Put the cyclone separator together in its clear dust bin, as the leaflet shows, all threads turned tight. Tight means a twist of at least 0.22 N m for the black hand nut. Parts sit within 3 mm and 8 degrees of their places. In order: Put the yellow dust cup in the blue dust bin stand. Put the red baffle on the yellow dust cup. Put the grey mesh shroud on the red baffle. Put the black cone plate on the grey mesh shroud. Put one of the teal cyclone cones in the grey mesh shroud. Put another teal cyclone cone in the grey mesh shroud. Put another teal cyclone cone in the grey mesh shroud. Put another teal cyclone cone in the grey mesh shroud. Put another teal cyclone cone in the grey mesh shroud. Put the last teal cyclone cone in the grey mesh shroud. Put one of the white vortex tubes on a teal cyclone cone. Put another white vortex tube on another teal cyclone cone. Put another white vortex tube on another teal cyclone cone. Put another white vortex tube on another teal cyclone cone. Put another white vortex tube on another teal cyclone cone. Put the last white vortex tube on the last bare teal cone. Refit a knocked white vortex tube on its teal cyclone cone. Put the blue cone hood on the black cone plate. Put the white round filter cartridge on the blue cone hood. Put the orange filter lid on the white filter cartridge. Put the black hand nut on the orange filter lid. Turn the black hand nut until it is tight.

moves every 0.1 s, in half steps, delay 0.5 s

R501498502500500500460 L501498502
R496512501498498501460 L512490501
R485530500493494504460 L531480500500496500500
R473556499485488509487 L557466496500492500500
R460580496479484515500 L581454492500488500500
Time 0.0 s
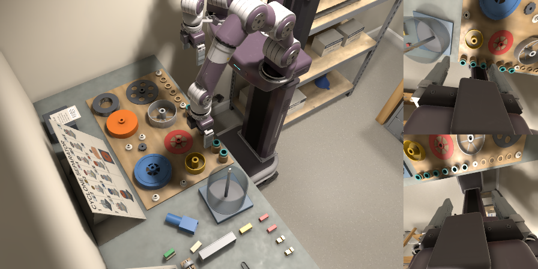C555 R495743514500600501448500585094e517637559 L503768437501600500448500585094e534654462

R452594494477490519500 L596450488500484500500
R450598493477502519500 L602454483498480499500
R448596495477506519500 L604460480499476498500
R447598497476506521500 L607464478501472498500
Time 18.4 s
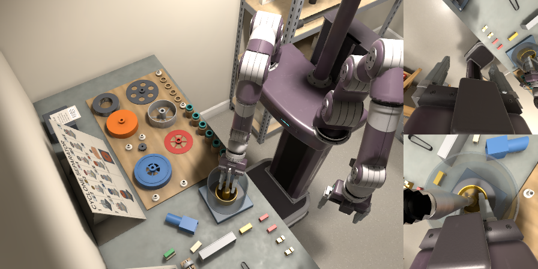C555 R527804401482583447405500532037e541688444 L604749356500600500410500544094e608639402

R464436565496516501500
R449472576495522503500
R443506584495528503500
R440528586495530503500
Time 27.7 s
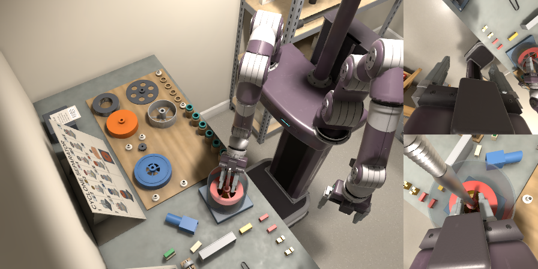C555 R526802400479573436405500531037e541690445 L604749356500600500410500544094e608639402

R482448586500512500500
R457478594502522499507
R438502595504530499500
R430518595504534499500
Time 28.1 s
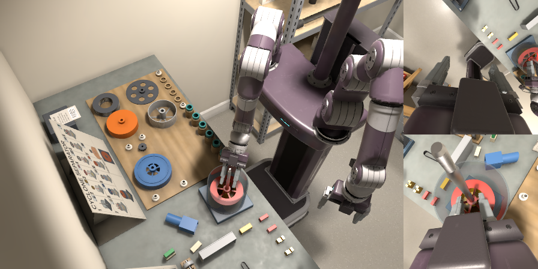C555 R528796404479573436405500531037e542684447 L604749356500600500410500544094e608639402

R427524597505538497500
R429524597505540497500
R432524596504540499500
R434524594502540499500
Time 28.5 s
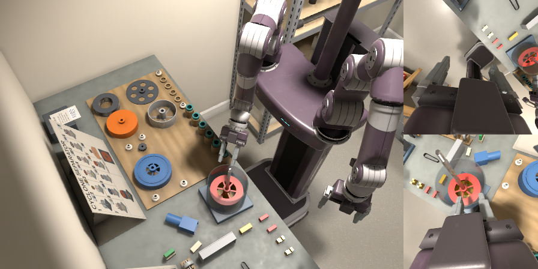C555 R524785421474574438408500538038e539673457 L604749356500600500410500544094e608639402

R435522593503540497500
R435522591505542497500
R435520591505542497500
R436520595503542497500
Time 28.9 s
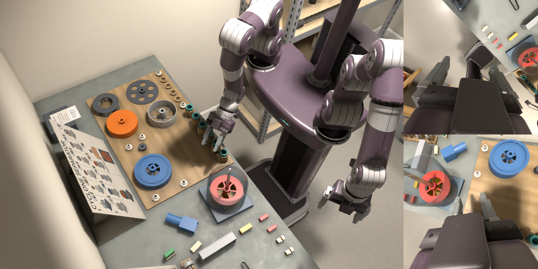C555 R509789440461577449421501561044e527676464 L604749356500600500410500544094e608639402

R434522596503540497500
R434522596503540497500
R433522598503540497500
R435522599503538497500
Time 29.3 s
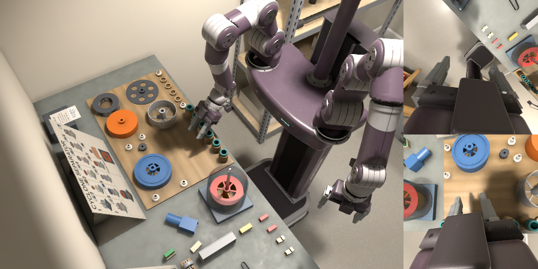C555 R496794459450579463441501581044e515680475 L604749356500600500410500544094e608639402

R438522595503536497500
R448516580503528497500
R465510555503520497500
R479504532501512498500
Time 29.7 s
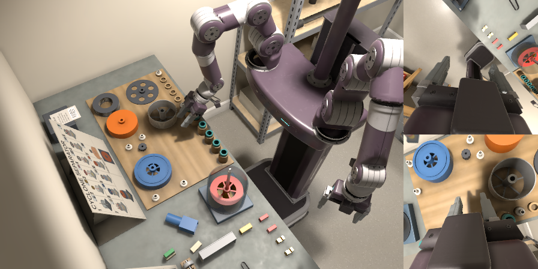C555 R482799478445581479466501594044e506683488 L604749356500600500410500544094e608639402

R492502514
hold
R499498502
hold
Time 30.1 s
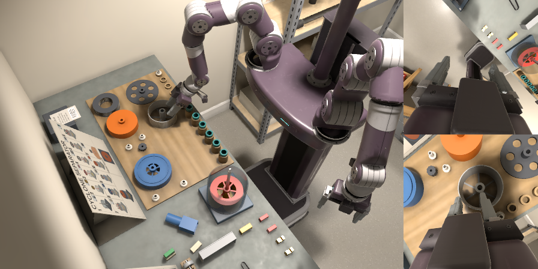C555 R469804497444582494490501599044e500687500 L604749356500600500410500544094e608639402

hold
hold
hold
hold
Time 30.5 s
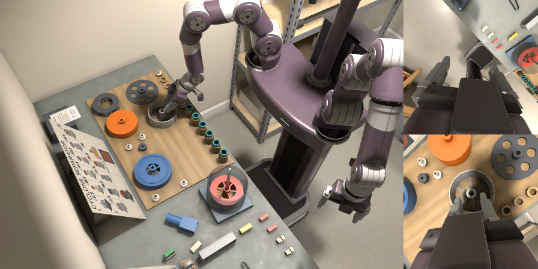C555 R466805501444583497495500600044e499687503 L604749356500600500410500544094e608639402

R501500498
hold
R502498501
hold
R499500502
R494514500
R487530501
R483540502
R481538501
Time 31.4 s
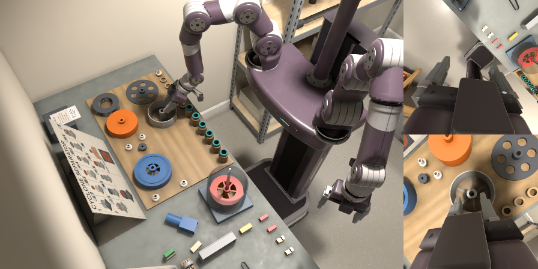C555 R466805501444583497495500600044e499687503 L604749356500600500410500544094e608639402

R485528500
R490516499
R498508501
hold
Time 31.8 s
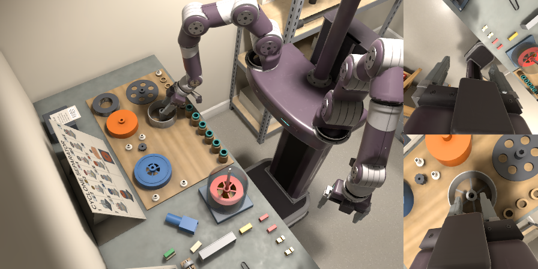C555 R464809501444583497495500600044e498691503 L604749356500600500410500544094e608639402

R502498501
R502498501500500500460
R502498501500500500460
R502498501500500500460
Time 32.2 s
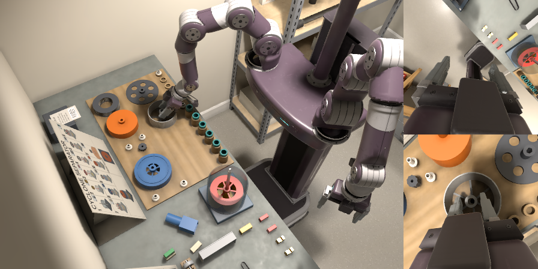C555 R460815501444583497495500600044e496697503 L604749356500600500410500544094e608639402

R502498501500500500490
R502496501500500500490
R502480499500502500490
R507460489500500500500
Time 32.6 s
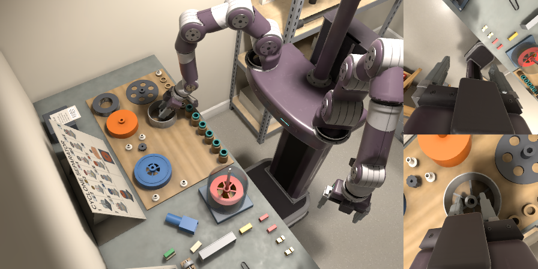C555 R460815501444583497495500600028e496698503 L604749356500600500410500544094e608639402

R518442461499492502500
R530434431499482502500
R537436413500474500500
R541438405500468500500
R542440403500466500500
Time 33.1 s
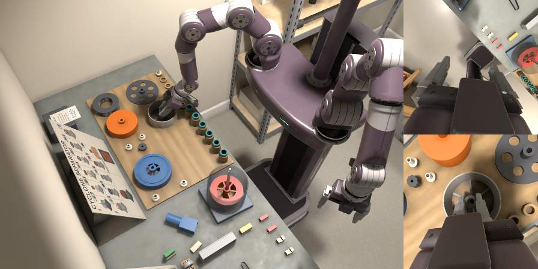C555 R461814501445583497495500600026e496696502 L604749356500600500410500544094e608639402

R542442403498466499500
R544442404498466499500
R544442404498466499500
R544442404498466499500
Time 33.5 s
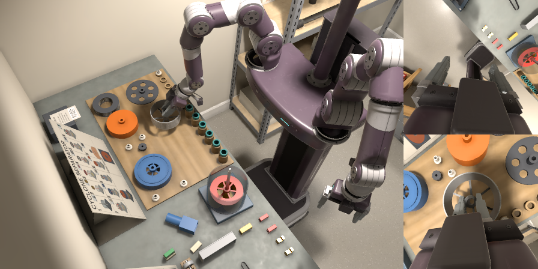C555 R466801488445583492485500599026e502684494 L604749356500600500410500544094e608639402

R544440404498466499500
R544440404498468499500
R543440406498468499500
R545440406498468499500
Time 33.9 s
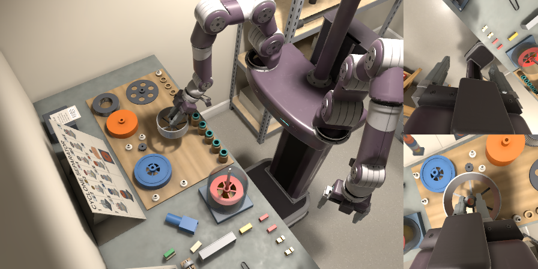C555 R475789468448583479462499592026e512671483 L604749356500600500410500544094e608639402

R545440406501468498500
R543440406501470498500
R543440406498472499500
R545440408498474499500
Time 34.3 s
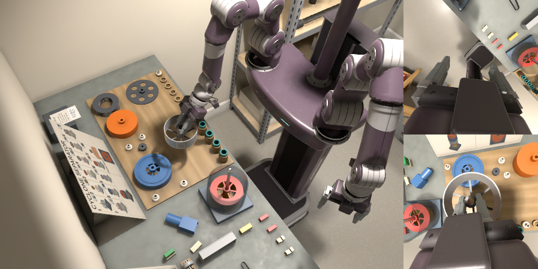C555 R484776448454583467441499581026e524661477 L604749356500600500410500544094e608639402

R541444416498478499500
R532456434498484499500
R521472458498488499500
R512486478
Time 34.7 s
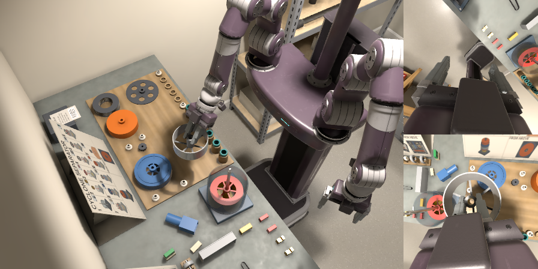C555 R493764428463583459425499566026e535653475 L604749356500600500410500544094e608639402

R506492491
hold
hold
hold
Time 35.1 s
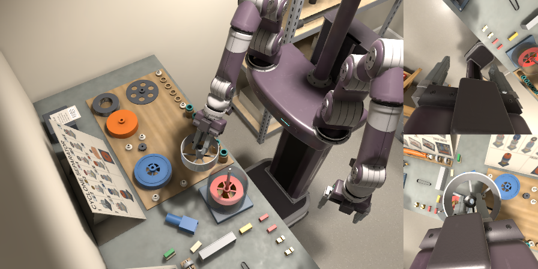C555 R501754411470583453416500554026e541649474 L604749356500600500410500544094e608639402

hold
hold
R498498506
hold
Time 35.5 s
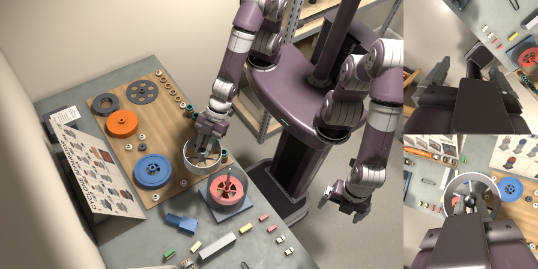C555 R503752408471583452414500552026e542649473 L604749356500600500410500544094e608639402

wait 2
R519498497500494500500
R542498488500488500500
R565500482500482500500
R581500476500478500500
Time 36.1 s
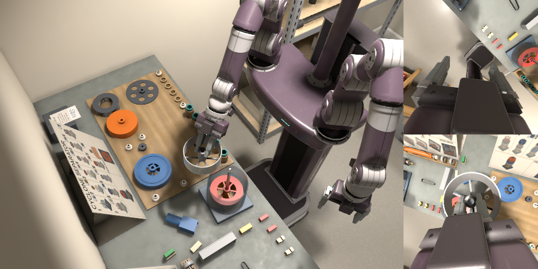C555 R503752408471583452414500552026e542649473 L604749356500600500410500544094e608639402

R583500474500476500500
R576504476500478500500
R556514484499486498500
R533526492499494498500
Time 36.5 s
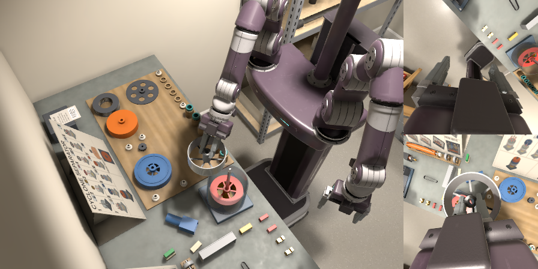C555 R508752407474583451412500547026e543649473 L604749356500600500410500544094e608639402

R515536498
R506544502
R501554502
R499562504
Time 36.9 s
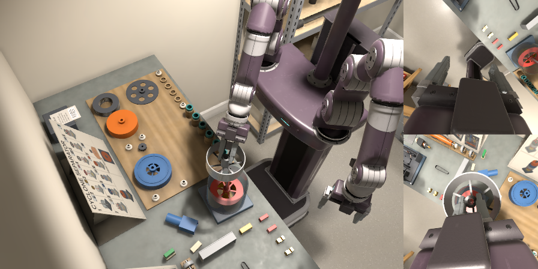C555 R523753402481583448406499533026e548649472 L604749356500600500410500544094e608639402

R501566504
R501562504
R499554504
R498550506
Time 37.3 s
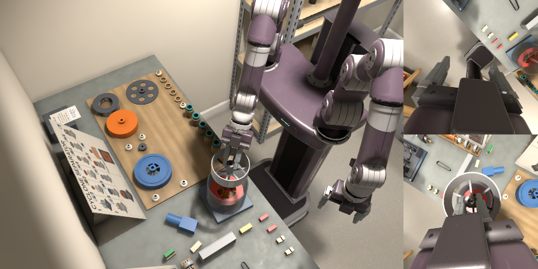C555 R526761401482583447405500532026e548653466 L604749356500600500410500544094e608639402

R499554504
R501562504
R501556504
R501546504
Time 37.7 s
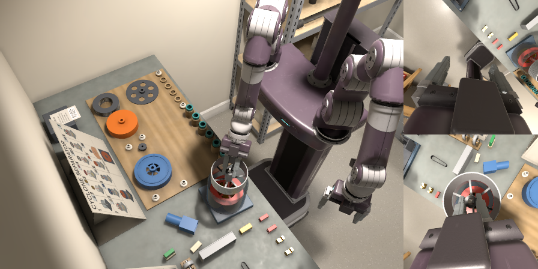C555 R526777401483583447405500531026e545664456 L604749356500600500410500544094e608639402

R500532506
R500518506
R500508506
hold
